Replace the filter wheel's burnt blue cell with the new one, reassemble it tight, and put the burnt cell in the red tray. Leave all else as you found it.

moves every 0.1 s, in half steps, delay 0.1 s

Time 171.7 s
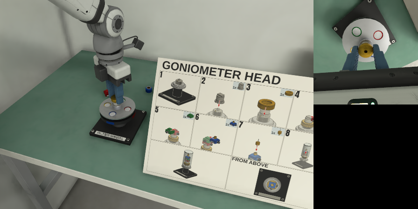C539 R470605388500600500567500426029e432492324

R500500500500614500500
R500500500500616500500
R500500500500616500500
R500500500500616500500
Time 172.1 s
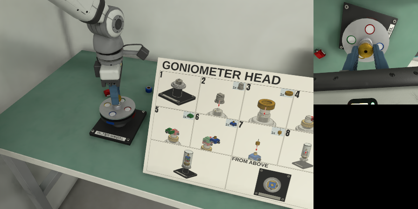C539 R470605388500600500494500400029e432492324

R500500500498616500500
R500500500498618500500
R500500500498618500500
R500500500498616500500
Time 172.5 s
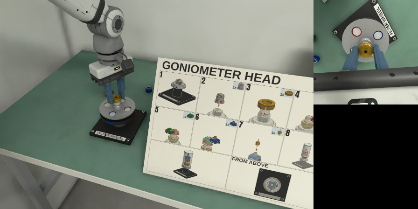C539 R470605388500600500419500441029e432492324

R500500500500616500500
R500500500500616500500
R500500500500616500500
R500500500500616500500
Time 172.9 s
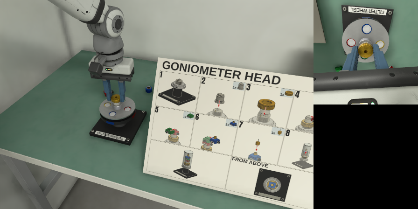C539 R471605388500600500403500525029e432492324

R500500500500616500500
R498500500500616500500
R498500500498616500500
R498500500498616500500
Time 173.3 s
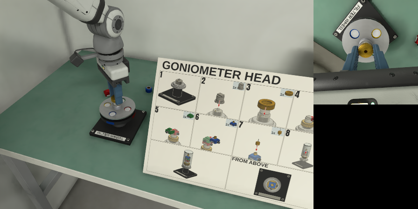C539 R471605388500600500467499594029e432492324

R498500500500618500500
R498500500500618500500
R498500500498616500500
R498500500498616500500
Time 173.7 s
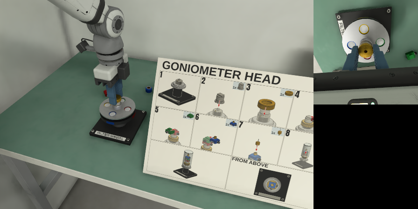C539 R471605388500600501542500591029e432492324

R498500500500616500500
R498500502500616500500
R500500502500616500500
R500500502500608500515
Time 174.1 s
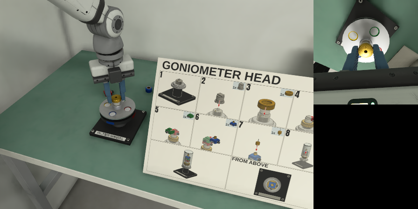C539 R471605388500600500597500526029e432492324

R500500502500568500510
R500500502500516500500
R500500500500456500500
R500500500500408500500
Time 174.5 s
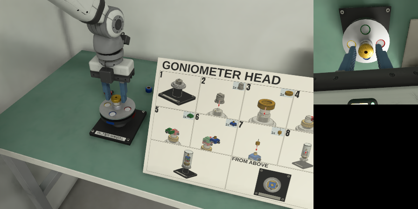C539 R471605389500600500597500476039e432492325

R500500500500386500500
R500498500500384500500
R500498498500384500500
R500500498500384500500
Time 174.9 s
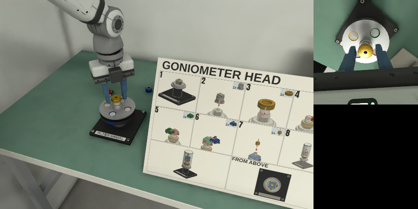C539 R471605389500600500586500551039e432492325

R500500500500384502500
R500500500500384502500
R500500500500384500500
R500500500500384500500
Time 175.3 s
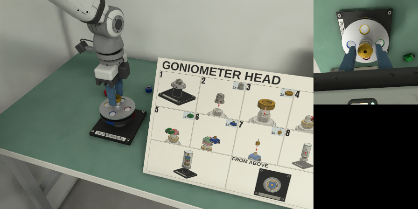C539 R471605389500600500516500599039e432492325

R500498500500384500500
R500500500500384500500
R500500500500384500500
R500500500500384500500
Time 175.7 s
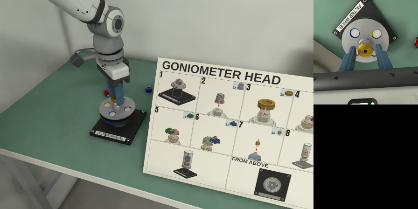C539 R471605389500600500435500576039e432492325

R500500500500384500500
R500498498500384500500
R500498500500384500500
R500500500500384500500
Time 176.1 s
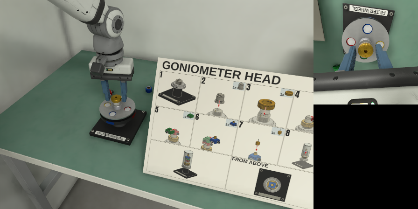C539 R471605389500600500400500498039e432492325

R500500500500384500500
R500500500500384500500
R500500500500384500500
R500500500500384500500
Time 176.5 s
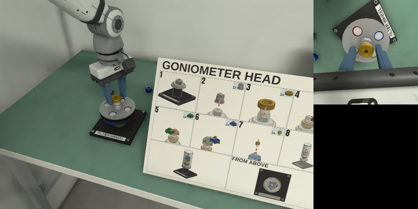C539 R471605389500600500446500416039e432492325

R500500500500384500500
R500498500500384500500
R500498500500384500500
R498500500500392500461
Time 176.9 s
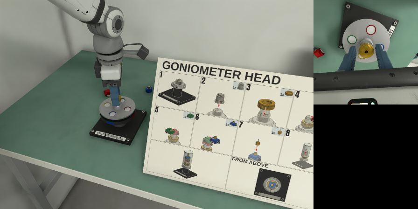C539 R471605389500600500520500402039e432492325

R498500498500432500500
R500500498500476500500
hold
hold
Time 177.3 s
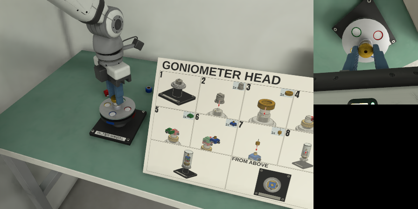C539 R471605388500600500566500425028e432492325

hold
R500498502500548500500
R500500502500596500500
R500500502500612500500
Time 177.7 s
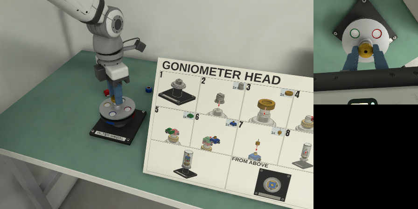C539 R471605388500600500546500411028e432492325

R500500502500614500500
R500500502500614500500
R500500502500614500500
R500500502500614500500
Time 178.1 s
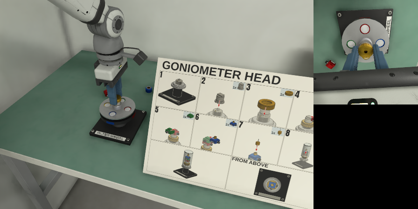C539 R470605388500600500465500406028e432492325

R500500502500616500500
R500500502500616498500
R500500502500614498500
R500500502500614500500
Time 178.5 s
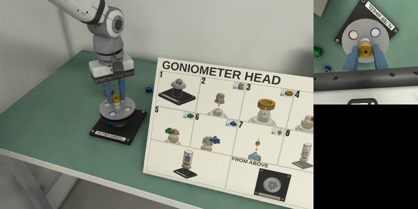C539 R471606388500600500406500465028e432492325

R500500502500612500500
R500500502500596500500
R500500502500578500500
R500500502500570500500
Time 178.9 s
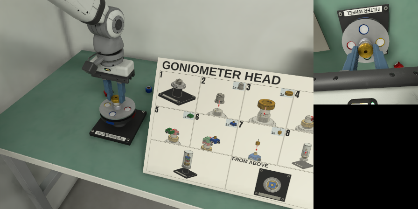C539 R471606388500600500408500539028e432492325

R500500502500564500500
R500500502500540500500
hold
hold
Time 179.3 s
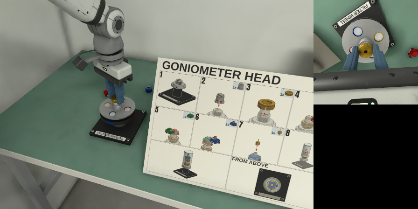C539 R471606388500600500427500568028e432492325

R500500502500520500500
R500500502500538500500
R500500502500542498500
R500500502500542498500
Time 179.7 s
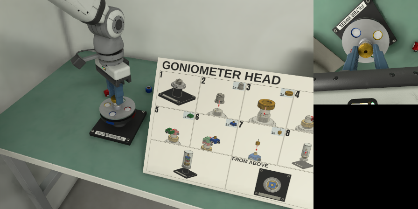C539 R471606388500600500442500582028e432492325

R500500500500544500500
R498498500500542500500
R498498502500526500500
hold
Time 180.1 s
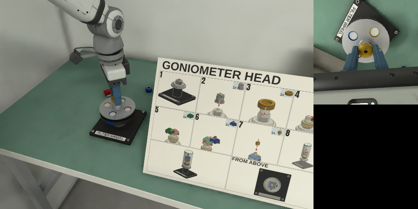C539 R471606388500600500464500593028e432492325

hold
R500500500500500500500
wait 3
R500500500500500500514
R500500500500500500513
hold
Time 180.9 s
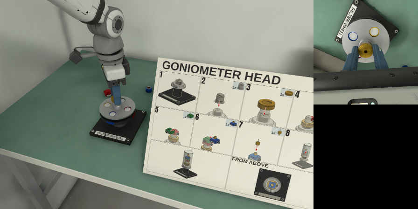C539 R471606388500600500465500594028e432492325

hold
hold
hold
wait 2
R500484502500500500495
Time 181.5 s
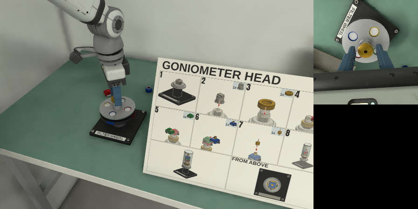C539 R471606389500600500465500594041e432492325

R500472504502494500500
R503474512502474500500
R511484521500454500500
R514494529498442500500
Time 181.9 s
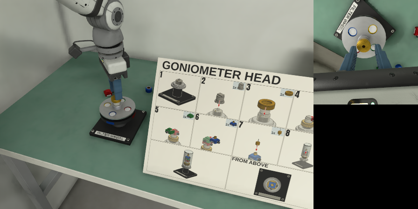C539 R471601390500600501453499588036e431491324

R514498533498436502500
R514500533498434502500
R516504533498436502500
R516504531494436504500
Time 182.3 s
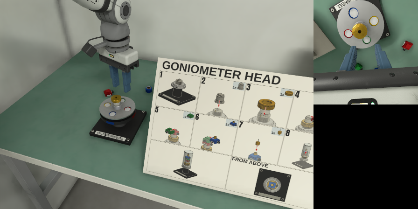C539 R474601397499600499417500556036e434494329

R516504531488436505500
R516508531486436505500
R514508529484436503500
R517508527484438499500
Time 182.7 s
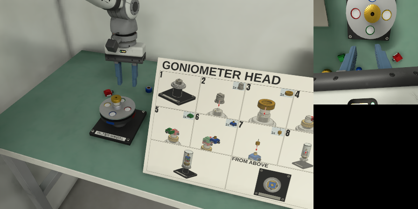C539 R478602405499599487400500505036e438504339

R518508529484438497500
R518510529484436497500
R518510529484436495500
R520512529486438493500
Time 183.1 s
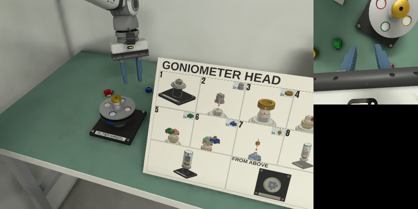C539 R482604411508597478407500463036e439509346

R520512531486438491500
R520512531489436489500
R520514531491436487500
R520514531491436485500
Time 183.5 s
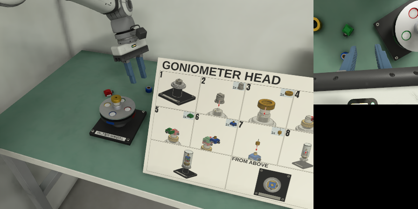C539 R486607418526594477434500424036e437515352

R520516533493436486500
R518518533495438486500
R518518533497438484500
R516520533499436482500
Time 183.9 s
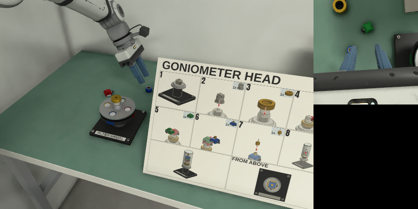C539 R490610425545589489477500403036e435516354

R514522533501436482500
R512526531503436484500
R510526529503438484500
R507528522505440484500
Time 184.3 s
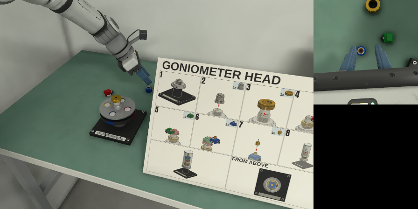C539 R494616432555582514525500403036e434514353

R503528518507444486500
R499522512506456492500
R498514506506472496500
R500506502504486498500
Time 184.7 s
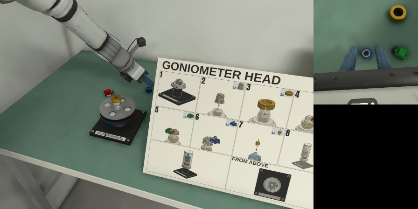C539 R494621436552576538558500419036e436513351

hold
hold
hold
R500512500
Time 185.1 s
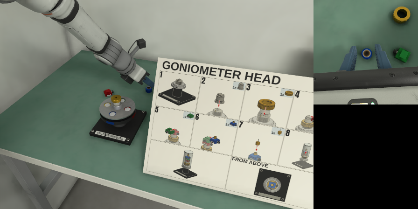C539 R494622436551576541562501421036e437513351

R500524500498500498500
R500530500
R500526500
R500516498
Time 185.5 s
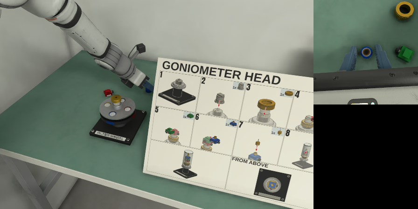C539 R494627436552576540562499421036e437516353

hold
hold
R500498500502500500464
hold
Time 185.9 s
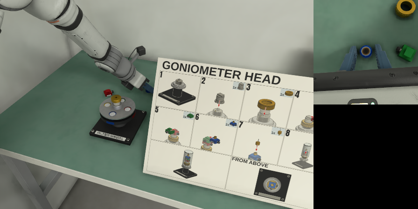C539 R494628436552575540562500421036e438517354

R500498500500500500500
hold
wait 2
R500500498
hold
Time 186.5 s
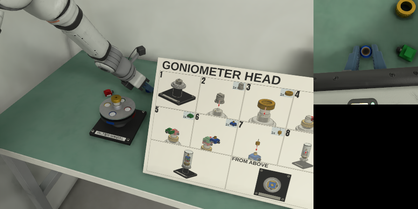C539 R494628436552575540561500421024e438517353

hold
hold
R500496500
R500484500e500486500
R500468500e500468500
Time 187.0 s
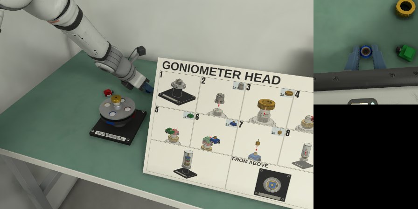C539 R494628436552575540561500421024e438517353

R500454500e500456500
R500448500e498452498
R500450500e498454498
R500454500e498456498
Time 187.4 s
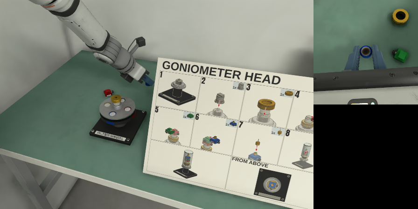C539 R494619436552575540562500421024e438508353

R500460500e500460500
R500462500e500460500
R500460498e500460500
R500460500e500460500
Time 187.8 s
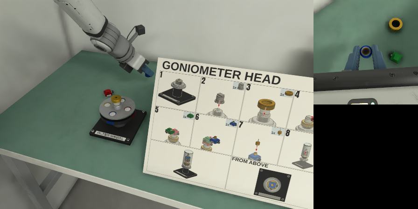C539 R494609436552575540561500421024e438499353

R500470500e502466504
R500486500e502480506
hold
hold
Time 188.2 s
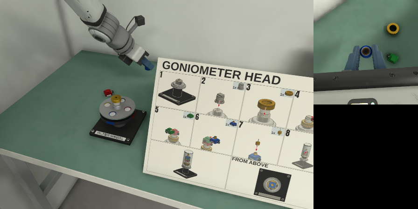C539 R494603436552575540561500421024e438492353

hold
hold
hold
B505500500
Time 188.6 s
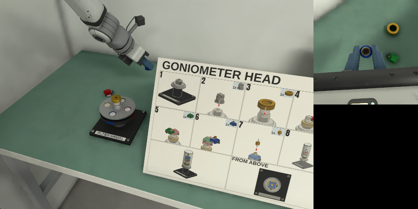C539 R494603436552575540561500421024e438492353

B514500500
B523500500
B530500501
B533500501
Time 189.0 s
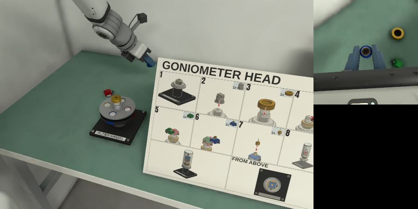C539 R496603443552575540562500421024e439492359

B531500501
B525500501
B517500501
hold
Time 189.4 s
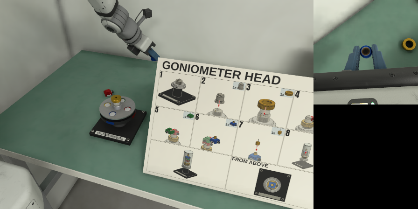C539 R500603455552575540561500421024e443492371

hold
hold
hold
R500500500
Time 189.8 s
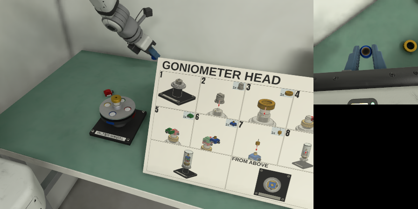C539 R500603456552575540562500421024e443492373

hold
hold
hold
R506488498 B500500500
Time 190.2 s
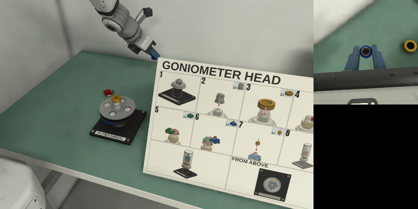C539 R500603455552575540562500421024e443492373

R516476495500502500500
R543476486500508500500
R569482480500512500500
R589490477500514500500
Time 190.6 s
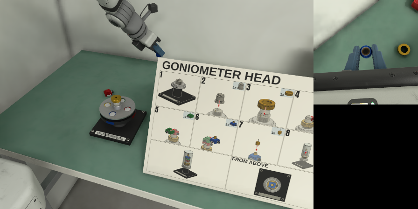C539 R506599454553575538558500419024e445490371

R598496473500514500500
R600500471500514500500
R600504471500514500500
R600508471500514498500
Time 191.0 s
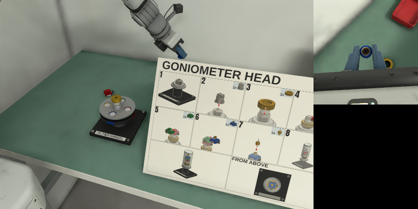C539 R527598448557576532550500413024e454494369

R600510473500514498500
R598512473500514500500
R598516471500514500500
R598520471500514498500
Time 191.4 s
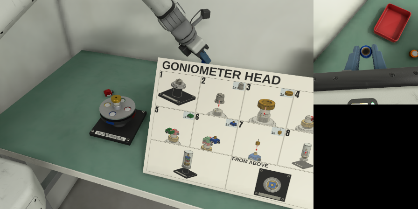C539 R552602441560576525539500408024e468505368

R598524473500512498500
R594530475500510500500
R590536475500510500500
R581544476500510498500
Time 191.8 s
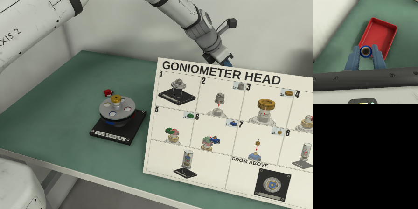C539 R573608436562576520531500405024e478520367

R567550482502508498500
R543546488
R522534493500502498500
R506518498
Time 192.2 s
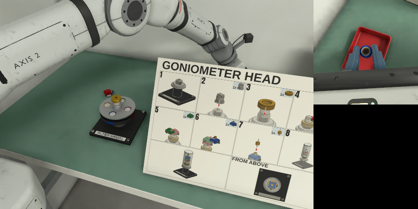C539 R583617433563576518527500404024e484532366

hold
hold
hold
R500498500
R500500500
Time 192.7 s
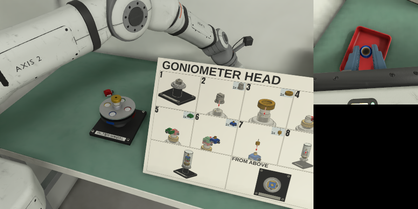C539 R583619433563575518527500404024e484534366

R500504500
R500508500
R500508500
R500510500
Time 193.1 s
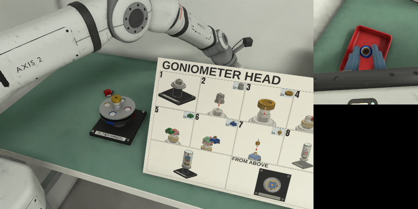C539 R583620433563575518527500404024e484535366

R500510500500500502500
R500510500
R500510498
R498510498
